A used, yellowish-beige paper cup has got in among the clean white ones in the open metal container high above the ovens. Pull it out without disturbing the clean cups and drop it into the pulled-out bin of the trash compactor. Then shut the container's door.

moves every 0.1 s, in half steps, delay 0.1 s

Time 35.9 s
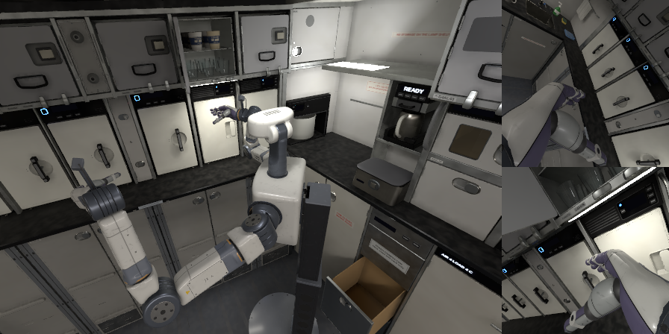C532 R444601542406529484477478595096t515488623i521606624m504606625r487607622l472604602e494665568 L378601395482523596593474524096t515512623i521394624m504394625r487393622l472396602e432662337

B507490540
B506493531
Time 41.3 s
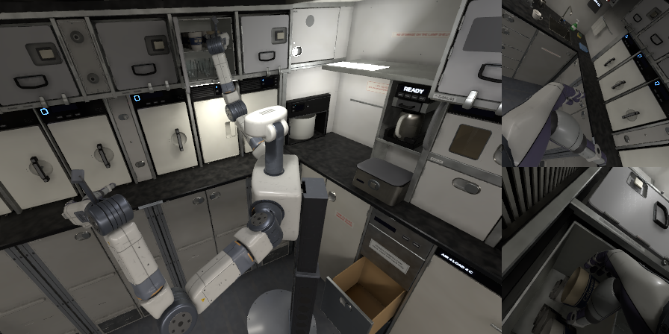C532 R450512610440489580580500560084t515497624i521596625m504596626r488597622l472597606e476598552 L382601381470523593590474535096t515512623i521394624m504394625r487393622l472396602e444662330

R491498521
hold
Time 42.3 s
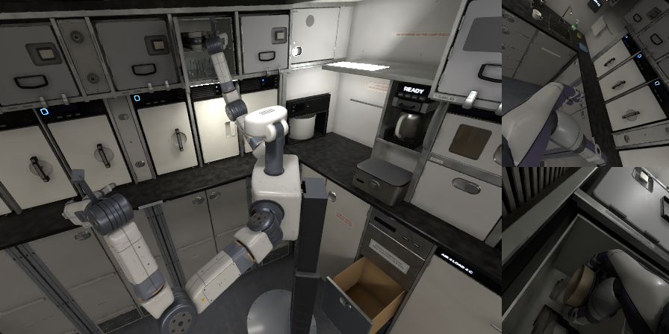C532 R448512614440489580580500560071t515504624i521589625m504591626r488591622l472594607e476598552 L382601381470523593590474535096t515512623i521394624m504394625r487393622l472396602e444662330

Rt500505500i500494500m500495500r500495500l500493502
Rt500505500i500494500m500495500r500495500l500495501
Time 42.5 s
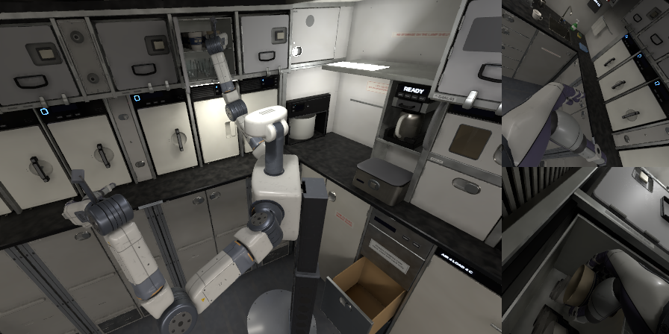C532 R448512614440489580580500560065t515507624i521586625m504587626r488588622l473591609e476598552 L382601381470523593590474535096t515512623i521394624m504394625r487393622l472396602e444662330

Rt500499500i500499500m500495500r500495500l499497500
Rt500499500m500495500r500495500l499501499
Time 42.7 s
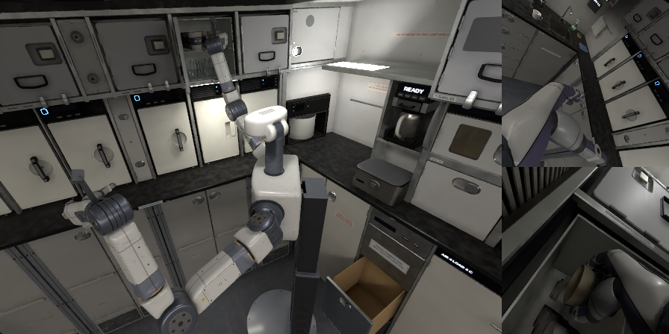C532 R448512614440489580580500560062t515507624i521584625m504584626r488585622l473584611e476598552 L382601381470523593590474535096t515512623i521394624m504394625r487393622l472396602e444662330

Rm500495500r500495500
Rt500501500m500500499r500495500l499502498
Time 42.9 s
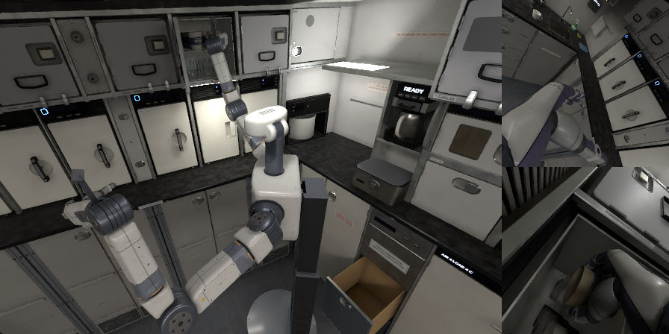C532 R448512614440489580580500560062t515506624i521584625m504581626r488581622l473583611e476598552 L382601381470523593590474535096t515512623i521394624m504394625r487393622l472396602e444662330

Rt500507500i500497500m500500499l499497498
R501496497
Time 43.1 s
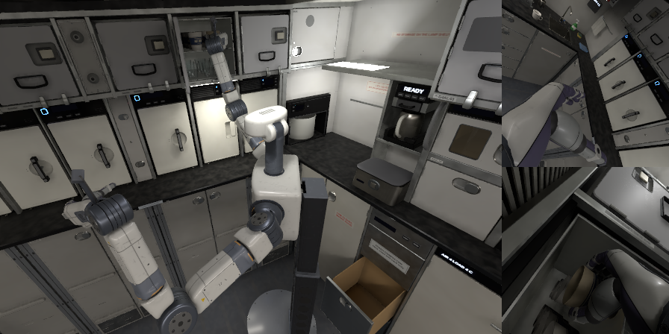C532 R448512614440489580580500560062t515506624i521584625m504581625r488579622l473583610e476598552 L382601381470523593590474535096t515512623i521394624m504394625r487393622l472396602e444662330

R504486491m500498500l500497499
R510482478i500497500
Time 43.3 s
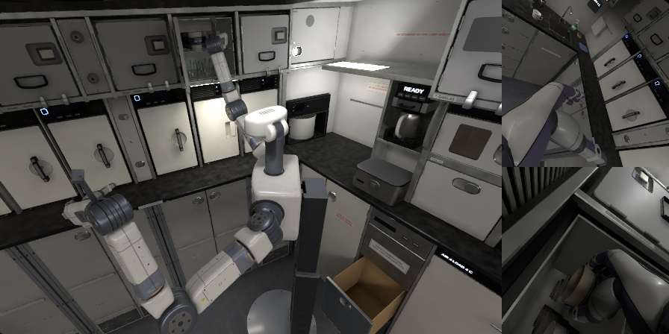C532 R448511613440489580580500560060t515507624i521584625m504581625r488578622l472580609e476597552 L382601381470523593590474535096t515512623i521394624m504394625r487393622l472396602e444662330

R518488467l500499500
R525494451
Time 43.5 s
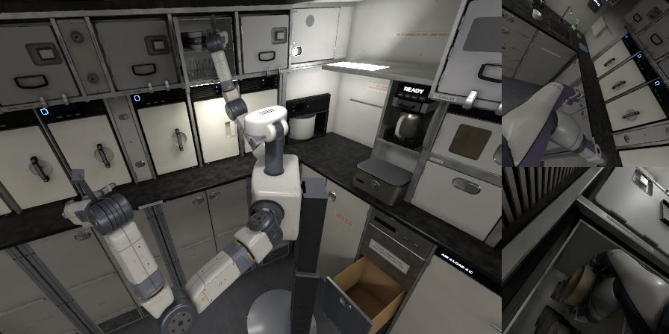C532 R449509611440489580580500560059t515508624i521583625m504581625r488578622l473579609e476596550 L382601381470523593590474535096t515512623i521394624m504394625r487393622l472396602e444662330

R530500436
R536500423e499502503
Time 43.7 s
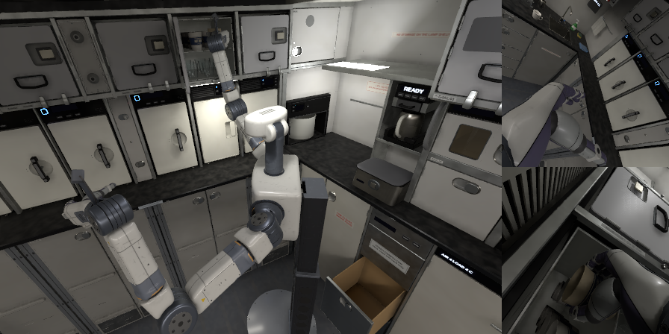C532 R452509605440489580580500560059t515508624i521583625m504581625r488578622l472579609e476596550 L382601381470523593590474535096t515512623i521394624m504394625r487393622l472396602e444662330

R538502415e500498500
R543508410500502500500
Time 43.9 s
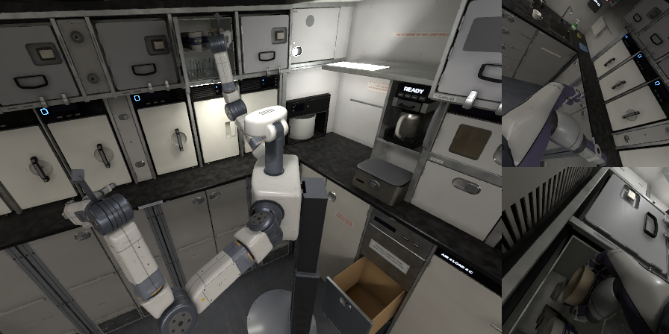C532 R456509598441489580580500560059t515508624i521583625m504580625r488578622l472579609e475597551 L382601381470523593590474535096t515512623i521394624m504394625r487393622l472396602e444662330

R543518410502506499500
R539540420503512501500
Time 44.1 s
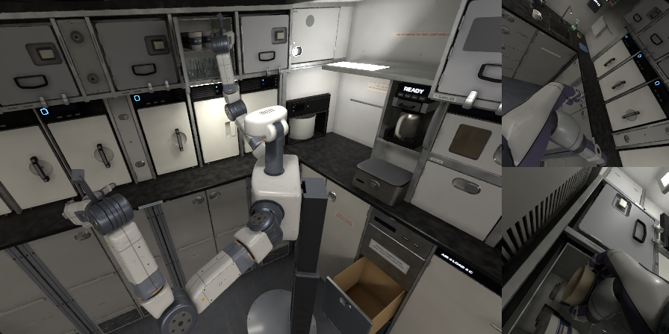C532 R460510588441489580581500559058t515508624i521583625m504580625r488578622l472579609e475597551 L382601381470523593590474535096t515512623i521394624m504394625r487393622l472396602e444662330

R532570433504520500500t500505500i500496500m500498500r500499500l500499500
R527594452506524499500e475570533
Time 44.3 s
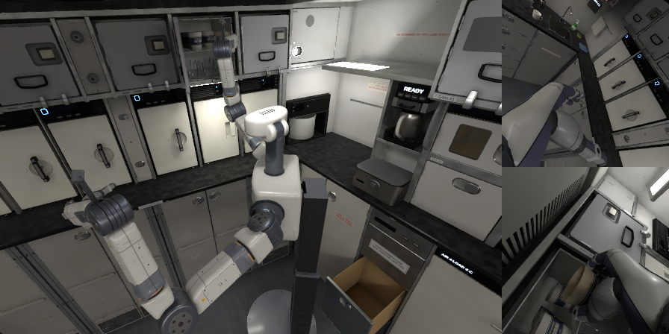C532 R465514580445487583583500555058t515508624i521583625m504580625r488578622l472579609e474599552 L382601380470523593590474535096t515512623i521394624m504394625r487393622l472396602e444662330

R522606466504526500500e460586526
R517610481502526499500e456594519
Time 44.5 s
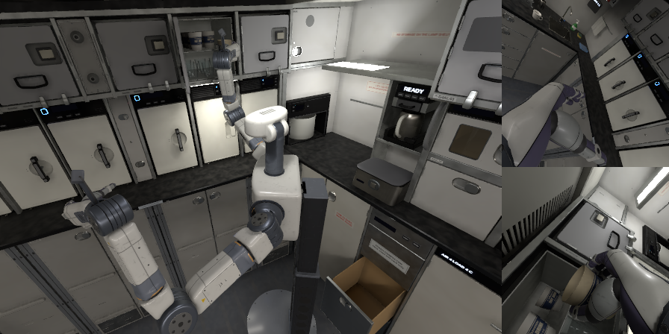C532 R468524575452485587588498548057t515508624i521582625m504580625r488578622l472578609e472605555 L382601381470523593590474535096t515512623i521394624m504394625r487393622l472396602e444662330

R512614488500526500500e461598516
R509614499497524499500e465604511
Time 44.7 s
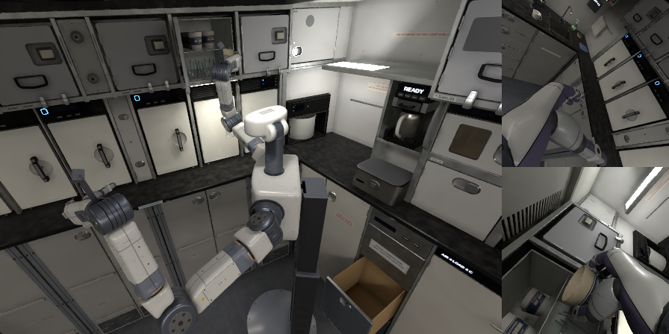C532 R469535573460485590591497540057t515508624i521582625m504580625r488577622l472578609e468615557 L382601381471523593590474535096t515512623i521394624m504394625r487393622l472396602e444662330

R507616505497524499500e465614504
R508614509496524498500e472616500
